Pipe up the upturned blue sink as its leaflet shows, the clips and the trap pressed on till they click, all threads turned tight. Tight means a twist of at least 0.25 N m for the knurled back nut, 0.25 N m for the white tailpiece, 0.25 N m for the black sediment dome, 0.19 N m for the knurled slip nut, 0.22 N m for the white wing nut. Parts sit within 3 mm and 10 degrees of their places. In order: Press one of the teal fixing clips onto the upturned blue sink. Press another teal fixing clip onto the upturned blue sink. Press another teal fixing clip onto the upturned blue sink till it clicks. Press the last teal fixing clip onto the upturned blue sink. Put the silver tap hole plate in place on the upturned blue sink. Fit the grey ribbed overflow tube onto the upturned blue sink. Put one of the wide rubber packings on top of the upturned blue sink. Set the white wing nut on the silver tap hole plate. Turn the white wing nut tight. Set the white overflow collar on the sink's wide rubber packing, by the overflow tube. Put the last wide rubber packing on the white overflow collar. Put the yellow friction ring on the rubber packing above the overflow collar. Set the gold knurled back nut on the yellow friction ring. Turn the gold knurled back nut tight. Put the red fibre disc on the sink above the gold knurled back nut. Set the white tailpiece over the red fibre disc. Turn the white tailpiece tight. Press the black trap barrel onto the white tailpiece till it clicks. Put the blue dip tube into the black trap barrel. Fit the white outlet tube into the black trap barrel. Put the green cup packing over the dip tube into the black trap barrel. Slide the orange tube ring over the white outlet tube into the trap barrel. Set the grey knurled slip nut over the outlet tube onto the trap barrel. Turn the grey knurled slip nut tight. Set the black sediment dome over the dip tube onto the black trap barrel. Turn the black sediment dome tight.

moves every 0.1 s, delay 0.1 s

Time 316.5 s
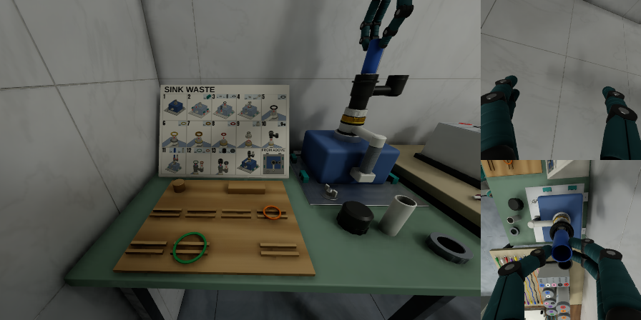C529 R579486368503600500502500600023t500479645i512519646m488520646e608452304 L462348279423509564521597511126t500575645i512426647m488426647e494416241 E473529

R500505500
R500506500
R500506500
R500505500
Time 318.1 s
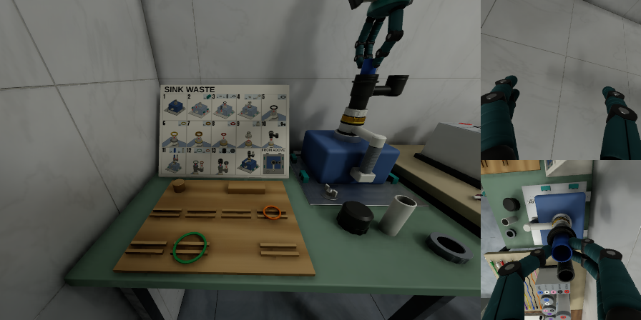C529 R579496368503600500502500600023t500479645i512519646m488520646e610455303 L462348279423509564521597511126t500575645i512426647m488426647e494416241 E473529

R500506500
R500505500
R500505500
hold
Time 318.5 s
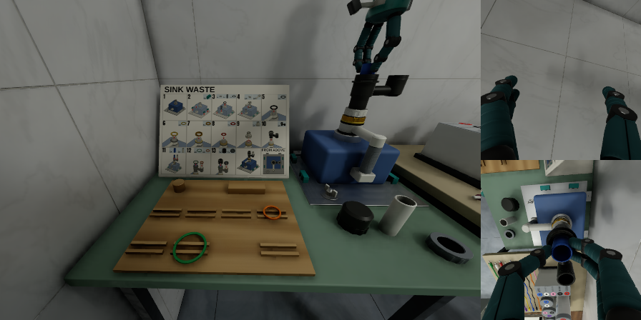C529 R579498368503600500502500600023t500479645i512519646m488520646e610455303 L462348279423509564521597511126t500575645i512426647m488426647e494416241 E473529

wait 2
Rt500509497i500493498m500493498
Rt500503499i500498499m500498499
Rt500499500i500501500m500501500
Rt500498500i500502500m500502500
Rt500497500i500503500m500503500
Rt500496500i500505500m500504500
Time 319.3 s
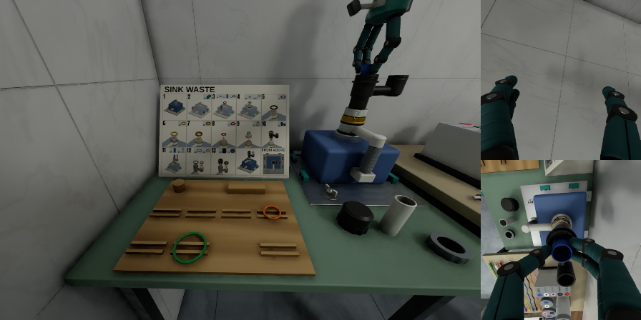C529 R579498368503600500502500600028t500477645i512521646m488523646e610455303 L462348279423509564521597511126t500575645i512426647m488426647e494416241 E473529

Rt500494500i500506500m500505500
hold
R500500500
hold
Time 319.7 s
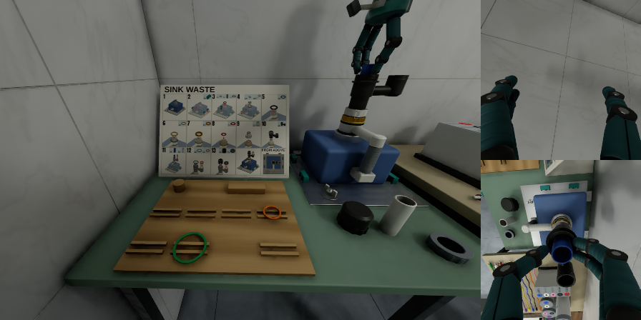C529 R579499368503600500502500600039t500471645i512527646m488528646e610455303 L462347279423509564521597511126t500575645i512426647m488426647e494416241 E473529

R500499500
R500493500
R500487498t500497500i500503500m500503500
R500480492
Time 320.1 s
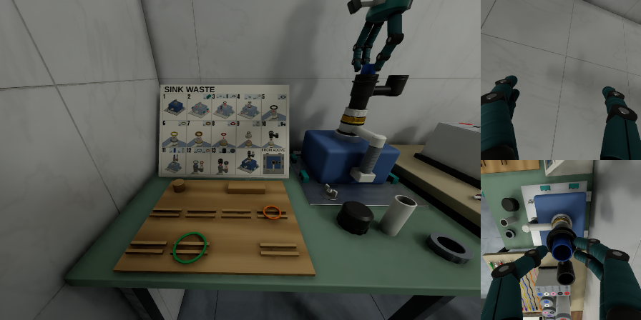C529 R579496368503600500502500600041t500470645i512528647m488528646e610455303 L462347279423509564521597511126t500575645i512426647m488426647e494416241 E473529

R499477484
R499480472
R498489463
R498505458
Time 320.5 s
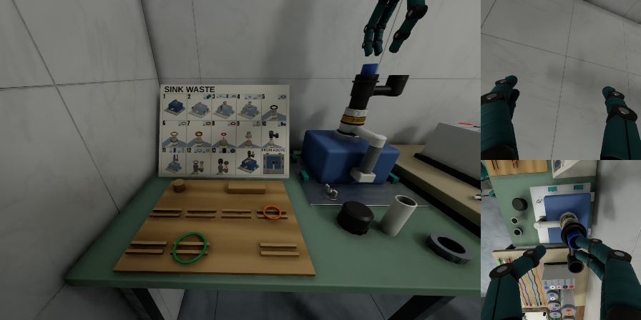C529 R578488357503600500502500600045t500468645i512530647m488531646e616448295 L462348279423509564521597511126t500575645i512426647m488426647e494416241 E473529

R498521457500500501500
R498535460
R498544464e509479470
R499549467499500502500
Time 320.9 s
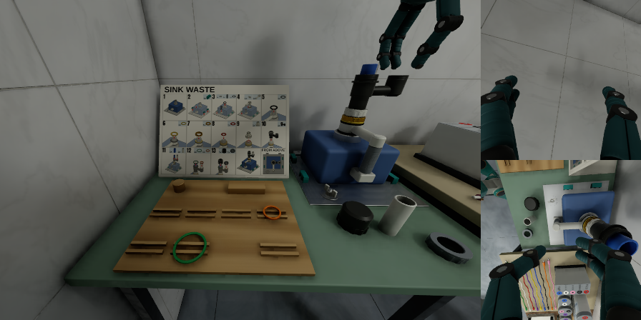C529 R577502339503600500502499600045t500468645i512531647m488531646e622437280 L462348279423509564521597511126t500575645i512426647m488426647e494416241 E473529

R499549468
R499550467
R499549467
R499549467
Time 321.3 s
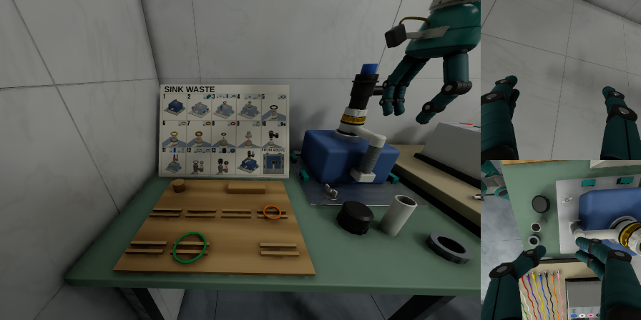C529 R577523325501600500502500600045t500468645i512531647m488531646e623433275 L462347279423509564521597511126t500575645i512426647m488426647e494416241 E473529

R498547468500499501500
R499543471
R499536476500500501500
R499526482
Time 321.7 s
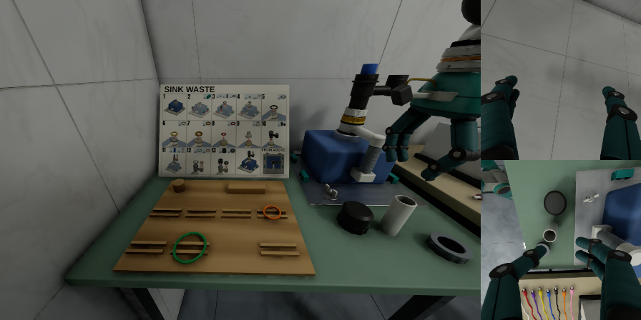C529 R576542312500600500502500600045t500468645i512531647m488531646e622435277 L462347279423509564521597511126t500575645i512426647m488426647e494416241 E473529

R500516489
R500508495
hold
hold
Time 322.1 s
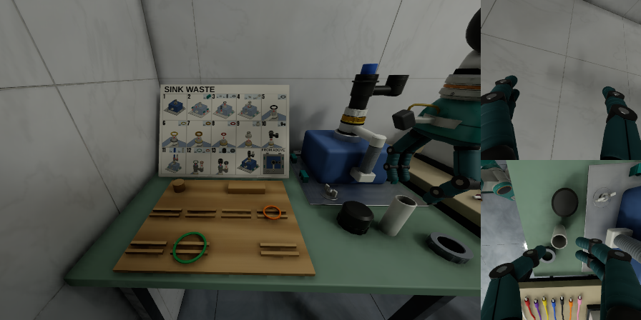C529 R576546309500600500502500600045t500468645i512531647m488531646e622437279 L462347279423509564521597511126t500575645i512426647m488426647e494416241 E473529

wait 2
R500503499
R500507498
R500514497
R500519497
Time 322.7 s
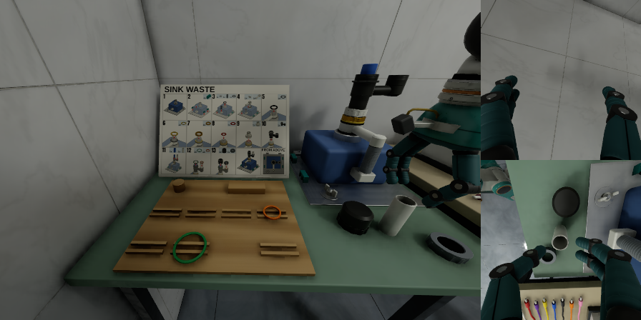C529 R576550308500600500502500600045t500468645i512531647m488531646e623439280 L462347279423509564521597511126t500575645i512426647m488426647e494416241 E473529

R500521498
R500518499
R500512500
R500506500
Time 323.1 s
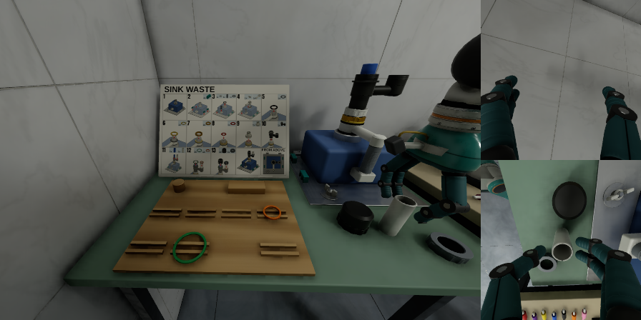C529 R576557307500600500502500600045t500468645i512531647m488531646e623444284 L462347279423509564521597511126t500575645i512426647m488426647e494416241 E473529

hold
hold
Rt500504500i500496500m500496500
Ri500495500m500495500
Rt500505500i500495500m500495500
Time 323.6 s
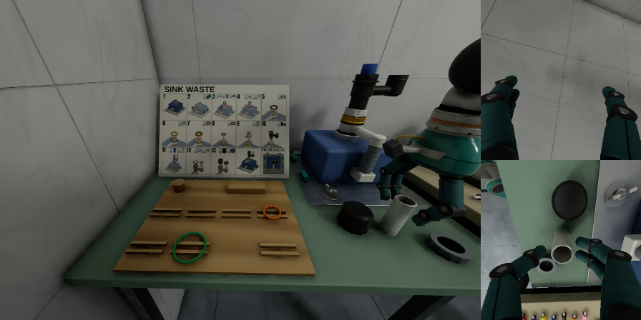C529 R576558307500600500502500600042t500470645i512529647m488529646e623445284 L462347279423509564521597511126t500575645i512426647m488426647e494416241 E473529

Rt500504500i500495500m500495500
Rt500504500i500495500m500495500
Rt500504500i500495500m500495500
Rt500504500i500495500m500495500
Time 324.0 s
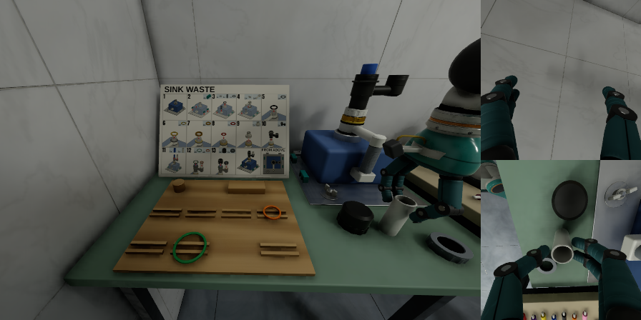C529 R576558307500600500502500600031t500475645i512523646m488523646e623445284 L462347279423509564521597511126t500575645i512426647m488426647e494416241 E473529

Rt500504500i500495500m500495500
Rt500499500i500499500m500495500
Rt500503499i500498499m500498499
Rt500509497i500494498m500496498
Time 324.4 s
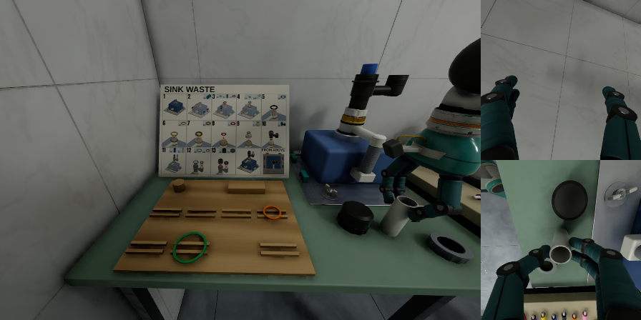C529 R576558307500600500502500600026t500476646i512520647m488519647e623445284 L462347279423509564521597511126t500575645i512426647m488426647e494416241 E473529

Rt500513496i500492497m500494497
Rt500509497i500494498m500494498
Ri500493498m500493498
Rt500509497
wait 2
R500496500i500492498m500492498
R500490500t500510497
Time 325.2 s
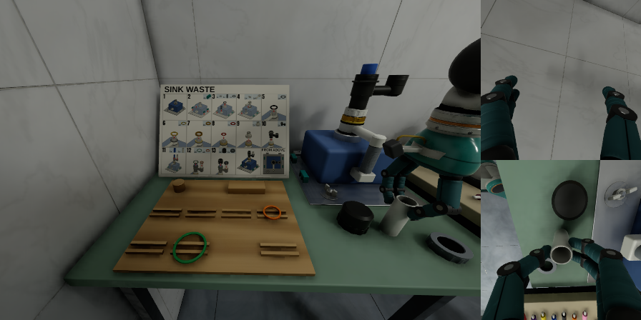C529 R576557307500600500502500600024t500478645i512519646m488519646e623444284 L462347279423509564521597511126t500575645i512426647m488426647e494416241 E473529

R500480500
R500470501
R502460506m500491497
R505454512t500511496i500491497e500474474
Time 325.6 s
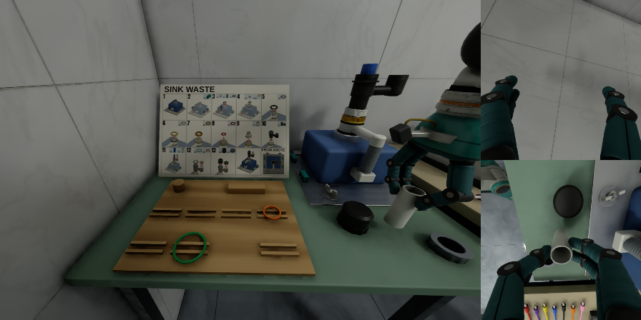C529 R576547308500600500502500600024t500479645i512519646m488519646e622435277 L462347279423509564521597511126t500575645i512426647m488426647e494416241 E473529

R508451519
R510451526t500512496i500490497
R512451531m500490497
R513452533
